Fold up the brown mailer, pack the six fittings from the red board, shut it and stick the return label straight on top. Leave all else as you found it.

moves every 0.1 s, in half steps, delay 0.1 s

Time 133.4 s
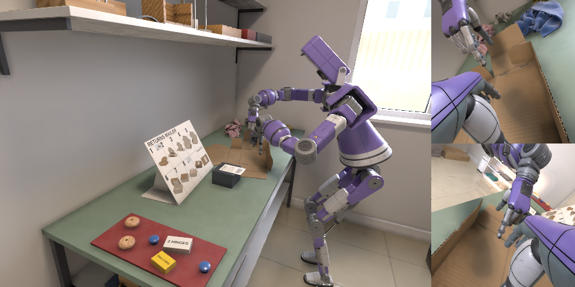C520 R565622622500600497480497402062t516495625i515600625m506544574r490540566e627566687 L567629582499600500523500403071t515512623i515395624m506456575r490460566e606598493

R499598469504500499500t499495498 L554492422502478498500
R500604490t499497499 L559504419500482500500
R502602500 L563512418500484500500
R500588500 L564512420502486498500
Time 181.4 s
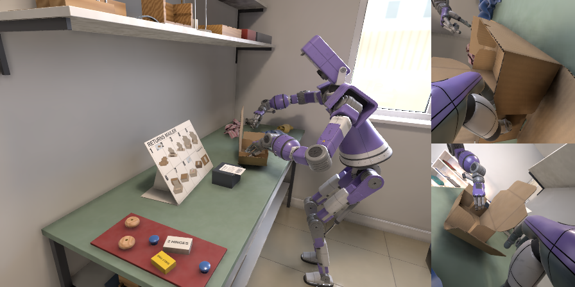C520 R579625696465588467460455420054t515500624i516594625m506544587r490538573e666572705 L552644584434575510485500401000t515460624i519447625m504447625r488447620e613604491

Rt500488499i505512499m498554539r498552551
Rm499548519r498564530
Rm500527503r499540508
Rm500512499r500520498
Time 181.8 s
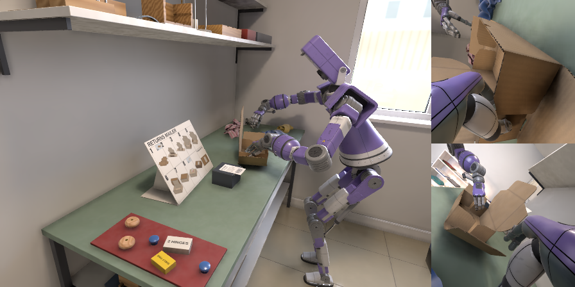C520 R579625696465588467460455420096t515488623i521606624m504601626r487599623e666572705 L552644584434575510485500401000t515460624i519447625m504447625r488447620e613604491

Rm500505499r500508498
R497520503504500499500t500504501i500490501m500495499r500497499 L498502498t502471485i500522489m501508496
R494556510515498493500t500510501i500485501m500488500r500489500e481528490 L496498499t503467482i500525487m501510495r500502499
R490584509522498489500t500514501i500486501m500487500r500488500e472536486 L494496501t503466481
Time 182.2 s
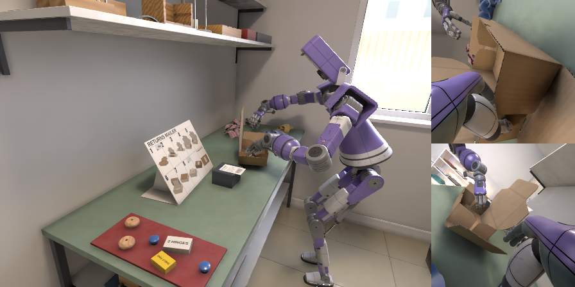C520 R579630697467590471460459418091t515492624i521596625m504600625r487599622e664575704 L551643584434575510485500401000t516459623i521448626m505448625r488447620e613604491

R489592496519498492500t500512500i500494500m500494500r500495500e470532486 Li498523488
R488580476509498496500t500505500i500497500m500495500r500495500e478534485
R489564453500500500500t500503500i500497500m500498500e493540485 Lt502467482
R490528441495500503500t500501500i500499500m500497500e508530492
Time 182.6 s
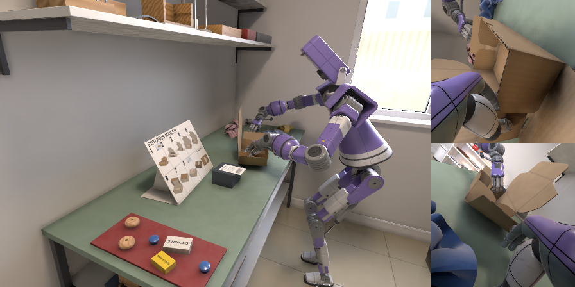C520 R576647692471593477459466415072t515503624i521589625m504591625r487591622e660583701 L551643584434575510485500401000t516459623i521448626m505448625r488447620e612604491

R490474441497496503500e517502504
R488442439496494501500i500501500e514486509
R485426442493494504500e510476510
R485432436487492505500
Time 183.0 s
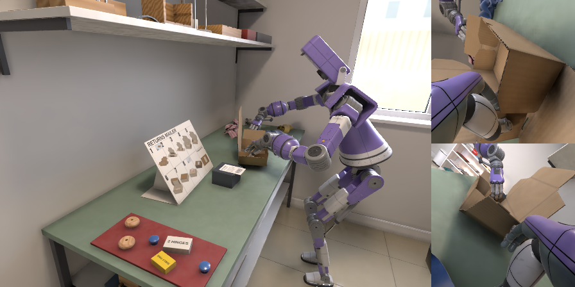C520 R574637680470592474463463415070t515504624i521589625m504590625r487590622e663581702 L551643584434575510485500401000t516459623i521448626m505448625r488447620e612604491

R485444427479488507500
R482458420476488510500
R480474412478488509500
R479484410481486506500
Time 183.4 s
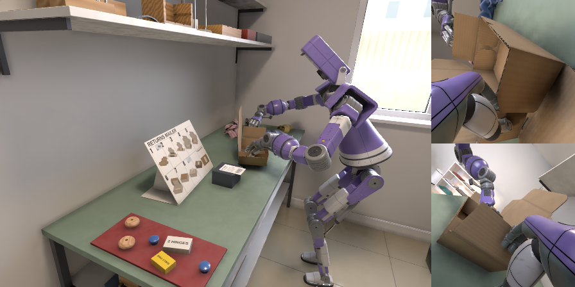C520 R570628662467585458472449419070t515504624i521589625m504589625r487590622e660583701 L551643584434575510485500401000t516459623i521448626m505448625r488447620e612604491

R479494408486484503500
R478504413496484501500
R477518419512482499500
R484532438526484496500i501502500
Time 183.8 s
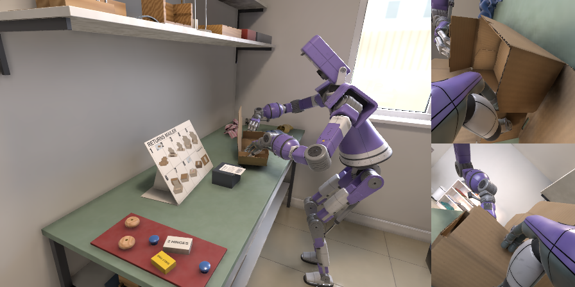C520 R566628644472584452483447417070t515504624i521588625m504590625r487590622e651588696 L551643584434575510485500401000t516459623i521448626m505448625r488447620e612604491

R490542457533490492500
R494544475537498493500t500506500i500495500m500495500r500495500
R496538482539500493500i500494500
R497530488536500494500t500510500i500490500m500491500r500491500
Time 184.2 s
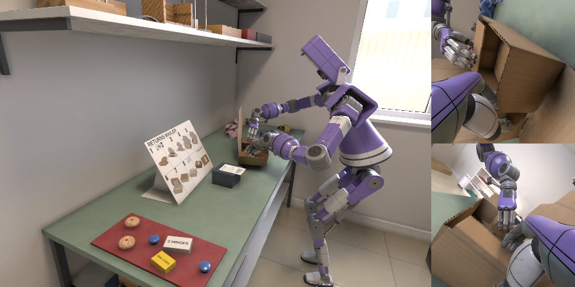C520 R565637638479594475484471406063t515508624i521586625m504586625r488586622e644586694 L551643584434575510485500401000t516459623i521448626m505448625r488447620e612604491

R499520494530500495500t500503500i500498500m500500501r500495500
R500514500528502496500t500505500i500498500m500501500
R500512502526500496500t500507500i500496500m500498500r500498500e481476498
R501516504522500497500r500496500
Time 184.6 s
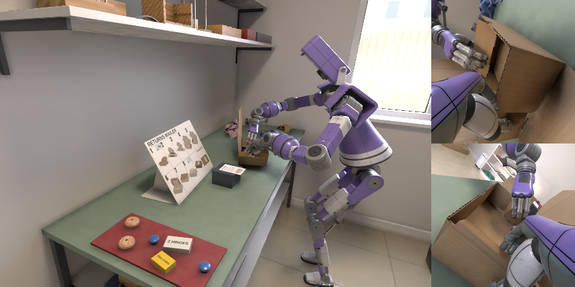C520 R565641638482598493483490402055t515513624i521583625m504585625r488581622e641583693 L551643584434575510485500401000t516459623i521448626m505448625r488447620e612604491

R499520506516500498500i500495500m500496500r500495500 Lt501468483m500511494
R501522512510500498500t500505500i500495500m500496500r500494500
R503516514t500504499i500495500m500496500r500495500
R504510516t500504499i500495500m500496500r500496500
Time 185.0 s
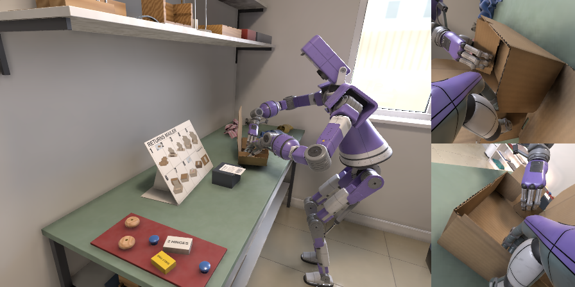C520 R565644640483599502483500401043t515521624i521578625m504579625r488575622e639581693 L551643584434575510485500401000t516459623i521448626m505448625r488447620e612604491

R501504514t500504500i500494500m500496500r500496500
R501502512t500503500
Rt500503500i500494500m500497500r500498499
Rt500503499i500493499m500496499r500498499 L498502498
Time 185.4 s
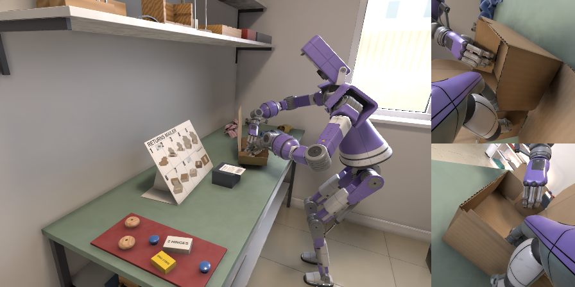C520 R565645642483599502483500401035t515525624i521575626m504575625r487572622e640581693 L551643584434575510485500401000t516459623i521448625m505447625r488447620e612604491

Ri500493499
Rt500502500i500493499r500499500
Rm500497500
Rt500501500
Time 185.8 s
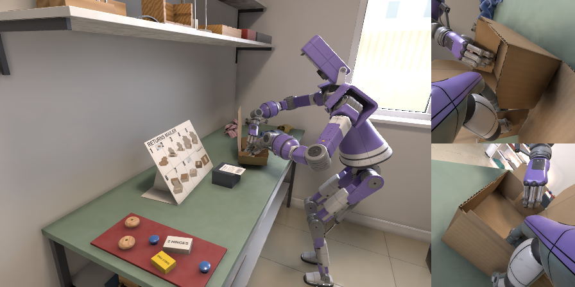C520 R565645642483599503483500401030t515528623i521573625m504573625r488571621e640581693 L551643584434575510484500401000t515460623i521448625m505447625r488446620e612604491

hold
hold
R500502502
R500510500502500508500
R500520498503500514500
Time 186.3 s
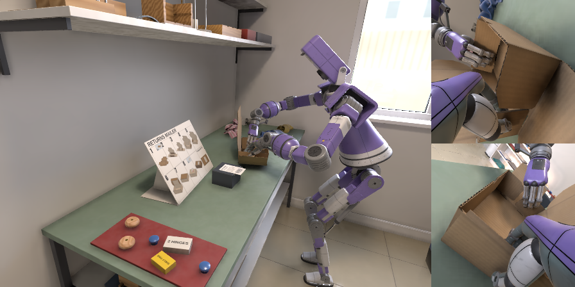C520 R565645642483598503483500401029t515528623i521573625m504572625r488570621e640581693 L551643584434575510484500401000t515460623i521448625m505447625r488446620e612604491

R500520500503500514500t500503499i500494499m500497499
R500514502503500512500t500505499
R500508502t501506499i500494499m500498500r500499500
R500506500t501507499 Lr501504498
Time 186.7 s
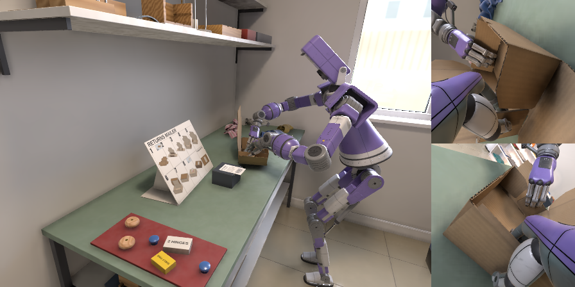C520 R565648642473596504483500401026t515529623i521570625m504570625r488570621e643582694 L551643584434575510484500401000t515460623i521448625m505447625r488446620e612603491

Rt501508498i500493499m500498500
Rt501509498i500493499m500497499r500499500
R500502500t501511498i500492499
R500496500t501512497m500497499r500499500
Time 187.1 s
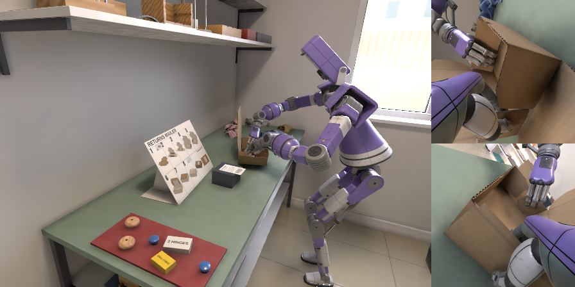C520 R565648642473596505483500401024t515530623i521569625m504569624r488569621e643582695 L551643584434575510484500401000t515460623i521448625m505447625r488447620e612604491

Rt502513496i500491498m500497499r500498500
Rt502514496i500489498m500495500
Rt502515495i499488497m500495499r500498500
hold
